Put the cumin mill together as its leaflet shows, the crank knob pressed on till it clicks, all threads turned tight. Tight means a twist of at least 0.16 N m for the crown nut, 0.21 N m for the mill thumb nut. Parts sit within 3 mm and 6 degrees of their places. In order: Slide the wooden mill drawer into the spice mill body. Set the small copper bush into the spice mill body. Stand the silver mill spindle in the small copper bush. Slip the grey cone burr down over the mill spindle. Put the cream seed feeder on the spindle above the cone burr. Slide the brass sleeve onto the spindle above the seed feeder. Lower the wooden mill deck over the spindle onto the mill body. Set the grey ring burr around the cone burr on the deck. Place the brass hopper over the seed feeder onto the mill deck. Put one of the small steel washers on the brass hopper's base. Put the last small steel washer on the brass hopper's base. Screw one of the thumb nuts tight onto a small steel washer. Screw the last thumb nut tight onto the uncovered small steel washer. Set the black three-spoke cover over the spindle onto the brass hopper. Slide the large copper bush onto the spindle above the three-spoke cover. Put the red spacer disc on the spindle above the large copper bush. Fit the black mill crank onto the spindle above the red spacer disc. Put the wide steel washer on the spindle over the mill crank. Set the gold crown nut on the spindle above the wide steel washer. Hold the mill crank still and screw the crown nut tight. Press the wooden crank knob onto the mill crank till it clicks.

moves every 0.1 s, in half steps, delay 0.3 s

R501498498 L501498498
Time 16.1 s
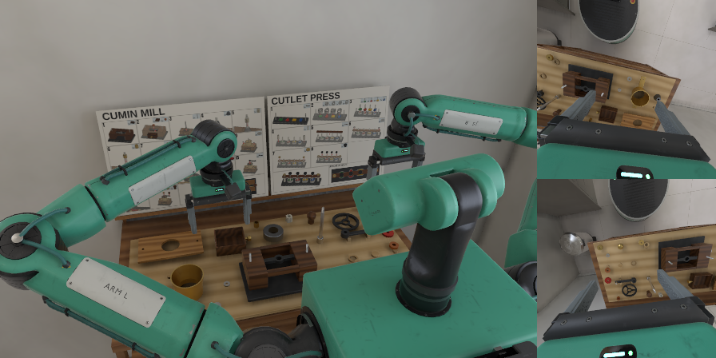C533 R578648467500600500404500473110e669606452 L472650429500600500404500473110e406610366

hold
L501500503503498499500
L501504513507496498500
L499506523511494498500
L500506534516492498500
L498508544521490495500
L496508554526488495500e497508501
L494508564530488495500e497508501
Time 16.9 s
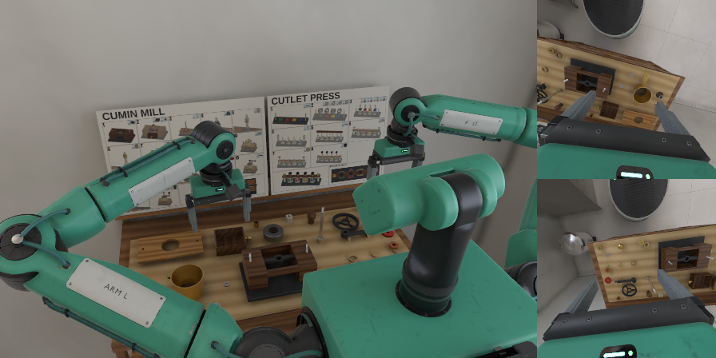C533 R578648467500600500404500473110e669606452 L471651434501600508405504469110e406612366

L493504574534486494500e496510500
L490502580540486492500e494518500
L488496586544488491500e494518500
L487490589547490490500e494520500
L486484591549492489500e494522500
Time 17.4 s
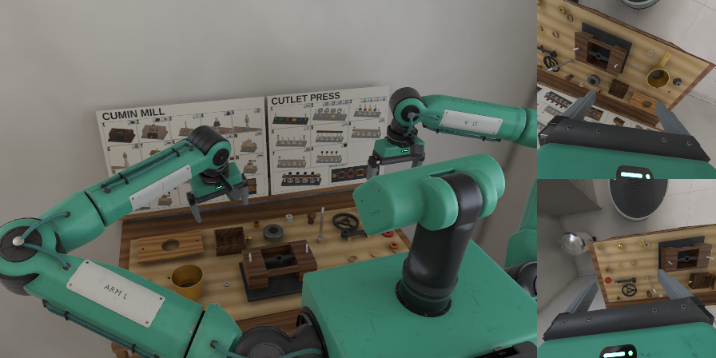C533 R578648467500600500404500473110e669606452 L470653451504595532409517462110e405613366

L489478590551494490500e494522500
L491470584556498489500e493522497
L493464579556504489500e493524497
L497460568555510491500e493526497
L506462556554516493500e493528497
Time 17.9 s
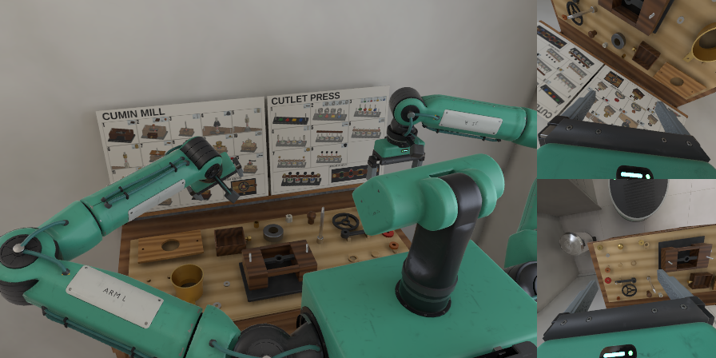C533 R578648467500600500404500473110e669606452 L467650475508572569415541467110e404618366

L516462541554522493500e493526495
L527466524551530496500e493528495
L540472507548538499500e493528495
L556478489542546503500e494524498
L569486471538552508500e497522503
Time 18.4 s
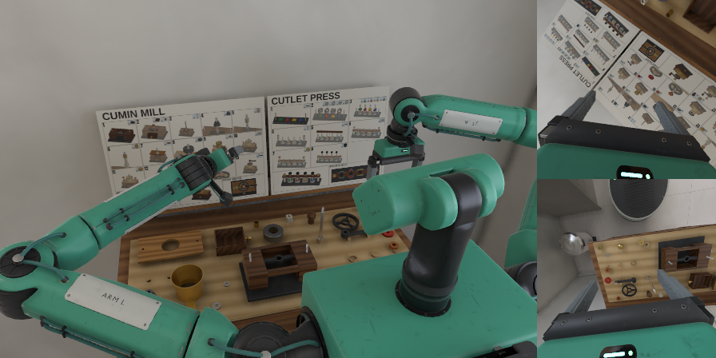C533 R578648467500600500404500473110e669606452 L468640491524531592417555503110e402624365

L580492454535558514500e498518506
L591502437533564521500e501514513
L599512423527568530500e503512520
L597520411525570535500e506508528
L588534406524572544500e510504536
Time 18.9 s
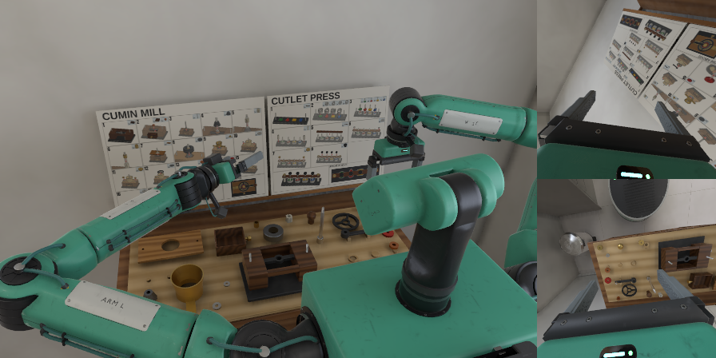C533 R578648467500600500404500473110e669606452 L485636485563503577428538557110e400630364

L573544406522570549500e512502541
L549556412518564554500e514500542
L527566420515560560500e513496539
L502572434512552563500e514496540
L480572452511546566500e516498543
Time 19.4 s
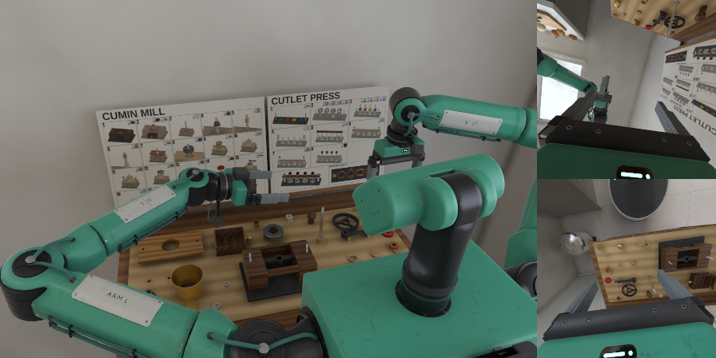C533 R578648467500600500404500473110e669606452 L507645462593523528470502595110e402632370

L462568466508538568500e514502540
L448562480508530568500e515500538
L436550492509524566500e516498536
L428538502508518563500e515500534
L425524511507510560500e514500531
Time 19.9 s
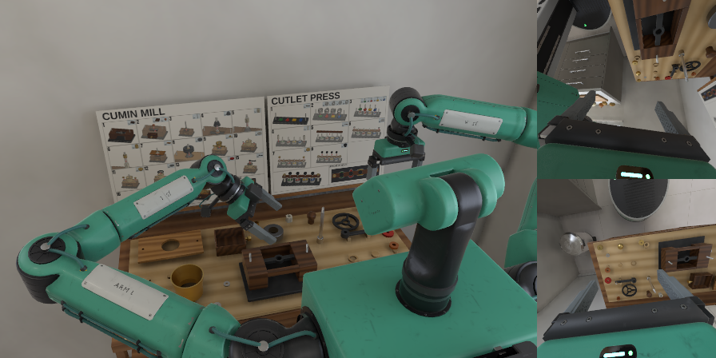C533 R578648467500600500404500473110e669606452 L501666448565576496519489598110e405632380

L427512517508504557500e514498529
L431502518509502553500e516498530
L437492518509500549500e513502527
L442486516509496544500e512502524
L449484515509494538500e513500522
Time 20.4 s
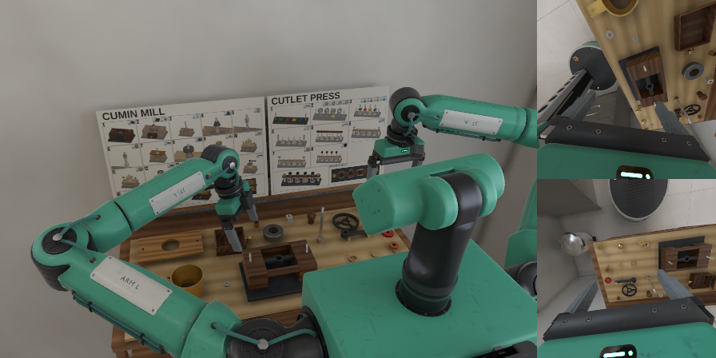C533 R578648467500600500404500473110e669606452 L483673451522598497531496595110e408632385

L456482513507494533500e510502519
L466480510507494526500e509502516
L473482509507496522500e508502514
L478484507504496517500e506500511
L484488502502496511500e506502511
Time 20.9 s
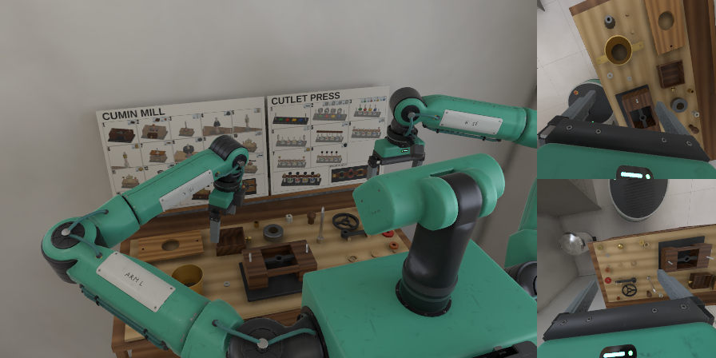C533 R578648467500600500404500473110e669606452 L468669456484599504526500596110e411632391

L491492501502498507500
hold
hold
hold
hold
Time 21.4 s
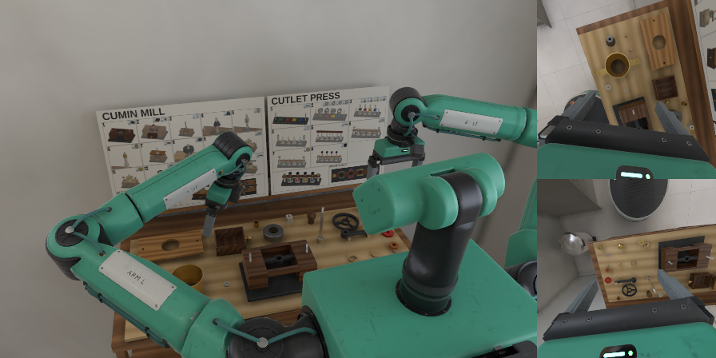C533 R578648467500600500404500473110e669606452 L464667457475597506524500597110e411632392

L501498496
L502496494
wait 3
R502508511498516499500 L506508511500496500500e508492512
R502520527496536500460 L511522526500492500460e517480522
R504538545492556499460 L519540546500488500460e527472534
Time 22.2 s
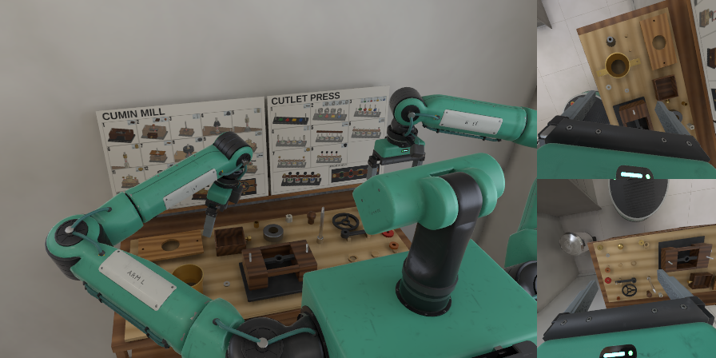C533 R578648467500600500404500473110e669606452 L464667457475597506524500597110e411632392

R505554558489572500460 L524558559502484501460e538486551
R504562566490580503460 L528566567502482501460
R504564568490580503471 L528568567502482501467
R502562565492580505500e500526511 L528568567502482501500
R501560565493580508500e501524509 L528568567502482501500
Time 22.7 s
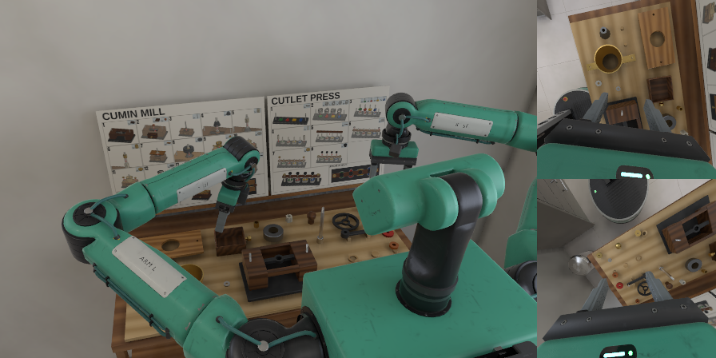C533 R579659479498600492403500526048e668610454 L469679469474597503512500599046e419629402

R502560565493580508500e500528511 L527568564502482501500
R501560569495580509500e500528511 L528570565501482498500
R498562570496582511500e498526510 L528570567501482498500
R498560570498582512500 L526568566502482501500
R501560569498580512500 L522560558502484501500
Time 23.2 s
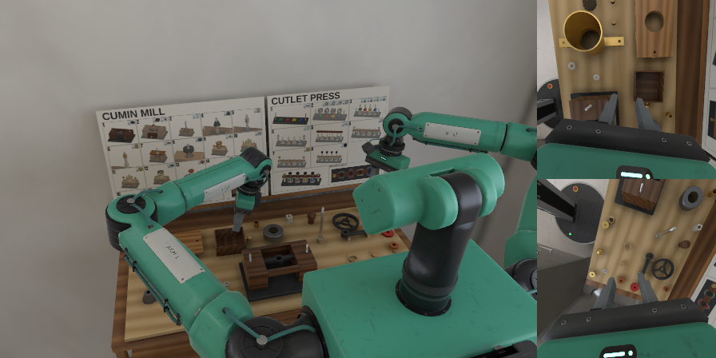C533 R580674496487599489440501580040e669616456 L476695486474596499497500600033e429636414

R500560571500580511500 L520552548502488501500
R500560573504580512500 L514538531503492499500
R500560573504580512500e487516512 L508526518503494499500
R502560572506582511500 L502512505
R501558574507582509500 L500502500
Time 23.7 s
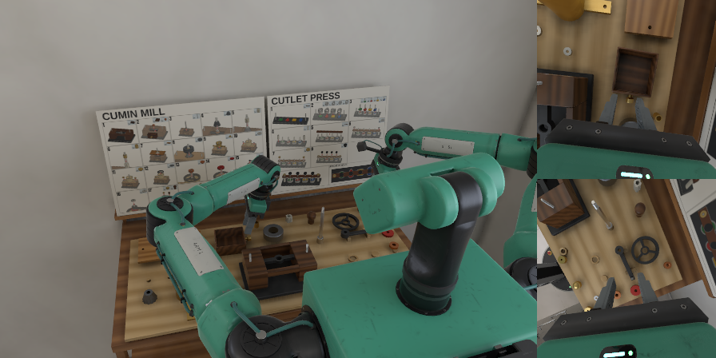C533 R580693517473596505518500598040e669624459 L482712502474597495482501598033e446647428

R503558574509580510500
R505558575510578508500
R505554569510574506500
R504548557509566504500e453530527
R502534539507546503500
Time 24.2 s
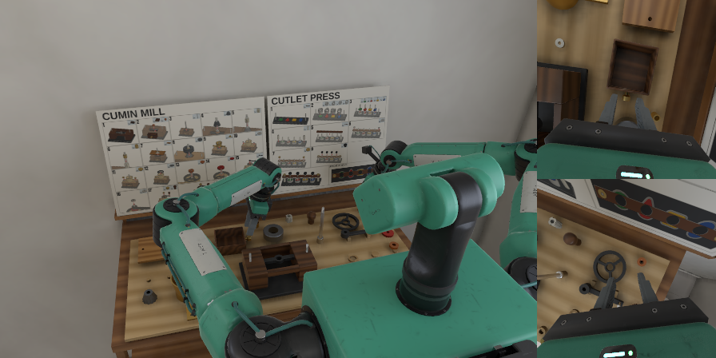C533 R582710538477593529580500561040e662628464 L482714504475597495481500598033e447648428

R502522522506526502500
R500508506504512500500
R498502499
hold
hold
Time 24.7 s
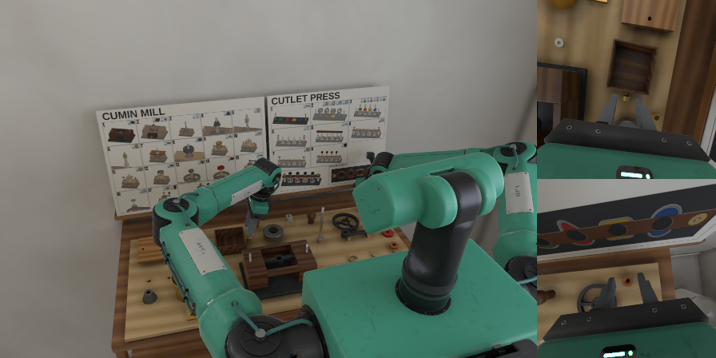C533 R584719547488591540596501528040e655632468 L482714504475597495481500598033e447648428

R499496497
hold
R500494496
R500494496
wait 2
L488494482499500504500
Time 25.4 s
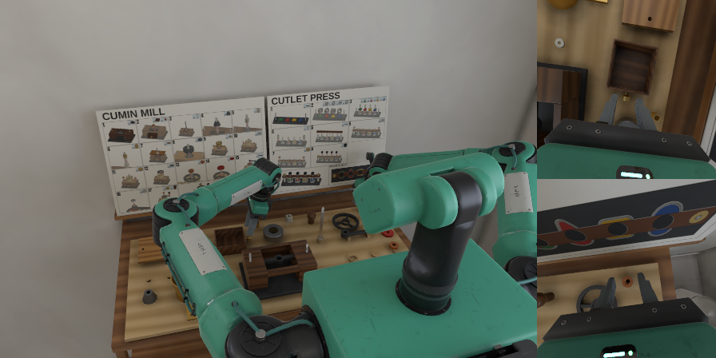C533 R583719547488590541596500527040e654632468 L482714504475597495481500598033e447648428

L475488465500500506490
L463488451499502508500
L459492445498502510500
L467500457498500510500
L480504473
